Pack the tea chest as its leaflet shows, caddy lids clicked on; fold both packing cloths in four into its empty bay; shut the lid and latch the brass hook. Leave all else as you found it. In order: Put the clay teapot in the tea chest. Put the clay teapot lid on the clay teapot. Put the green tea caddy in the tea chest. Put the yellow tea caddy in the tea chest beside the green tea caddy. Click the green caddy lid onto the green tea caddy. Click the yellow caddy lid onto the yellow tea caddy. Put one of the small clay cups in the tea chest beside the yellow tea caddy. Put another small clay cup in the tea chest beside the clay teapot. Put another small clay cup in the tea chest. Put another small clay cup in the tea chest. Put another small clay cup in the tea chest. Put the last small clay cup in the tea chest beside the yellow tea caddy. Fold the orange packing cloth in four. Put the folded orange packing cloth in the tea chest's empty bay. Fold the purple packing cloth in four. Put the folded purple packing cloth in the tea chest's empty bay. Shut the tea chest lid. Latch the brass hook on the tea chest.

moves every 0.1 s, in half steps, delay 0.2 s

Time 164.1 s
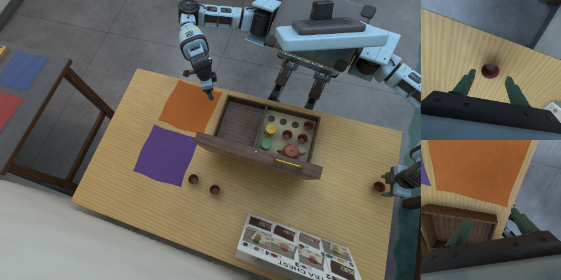C568 R471778419509600501491499600087e451731493 L647793301491600503476500403066e697749361

L497518501
L496526500
L496530500
L497530501498500499500
L498526499498500499497
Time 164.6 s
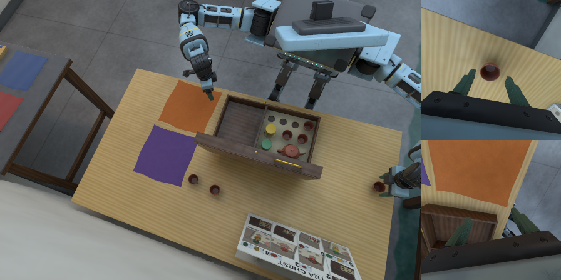C568 R471778419509600501491499600087e451731493 L647797301491600503476500403066e697750361

L500520500
L500514500
L500508500
hold
hold
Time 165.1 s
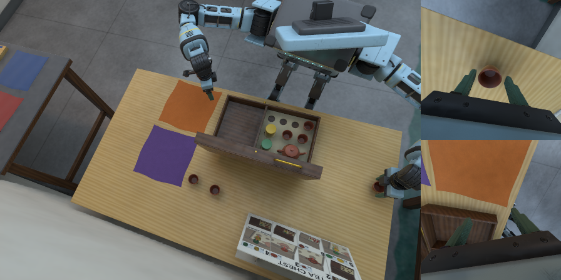C568 R471778419509600501491499600087e451731493 L647803301492600502476500403063e698751362

L500500500500500500497
hold
L500500500500500500497
hold
L500500500500500500497
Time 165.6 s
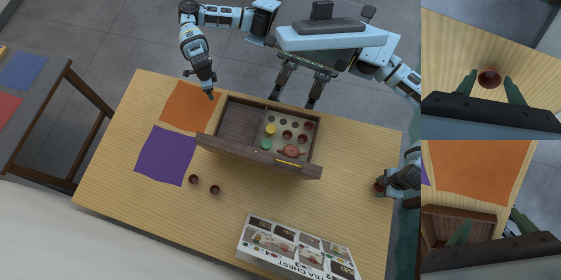C568 R471778419509600501491499600087e451731493 L647804301492600502476500403060e698752362

hold
L500500500500500500497
hold
L500500500500500500497
hold
